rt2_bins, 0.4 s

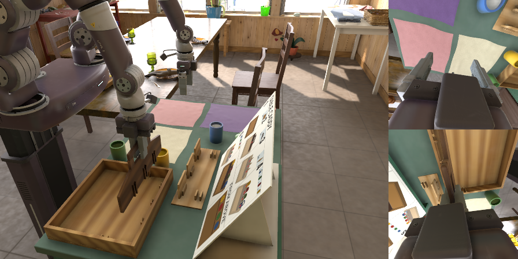R 386 -177 1044, 1 0 -100, -100 4 -1, 12. L 409 300 1048, 0 0 -100, 0 -100 0, 94. Base. Camera 695 -816 1538, -19 83 -52, 98 21 -2

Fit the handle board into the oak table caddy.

0 103 104 106 128 128 128 251 128 128 128 128 128 128 0 128 128 128
